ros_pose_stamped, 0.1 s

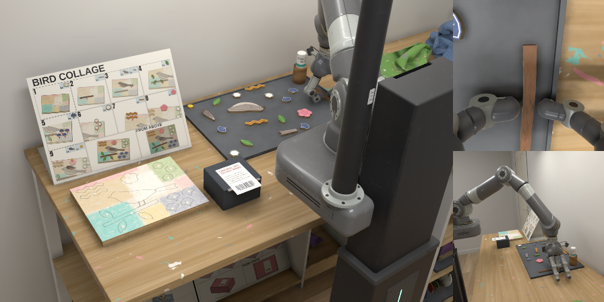R 544 -402 11, 0 -9 -100, -11 -99 9, 19, tips 0 -22 156, 30 124 157, 0 20 160, -30 122 160. Base. Camera -720 960 1136, 64 -48 -60, -58 -81 3
pose: {position: {x: 0.5441, y: -0.4015, z: 0.0115}, orientation: {x: 0.997, y: -0.057, z: 0.001, w: 0.045}}
gripper: {position: 0.0185}
thumb: {thumb_x: 0.0000, thumb_y: -0.0217, thumb_z: 0.1561}
index: {index_x: 0.0303, index_y: 0.1244, index_z: 0.1566}
middle: {middle_x: 0.0000, middle_y: 0.0202, middle_z: 0.1596}
ring: {ring_x: -0.0303, ring_y: 0.1217, ring_z: 0.1597}
base: {forward: 0.0000, left: 0.0000, turn_left: 0.000}

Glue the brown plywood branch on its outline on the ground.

pose: {position: {x: 0.5436, y: -0.4029, z: 0.0094}, orientation: {x: 0.997, y: -0.058, z: -0.001, w: 0.048}}
gripper: {position: 0.0122}
thumb: {thumb_x: 0.0000, thumb_y: -0.0187, thumb_z: 0.1581}
middle: {middle_x: 0.0000, middle_y: 0.0162, middle_z: 0.1596}
ring: {ring_x: -0.0303, ring_y: 0.1253, ring_z: 0.1563}
base: {forward: 0.0002, left: 0.0000, turn_left: 0.000}
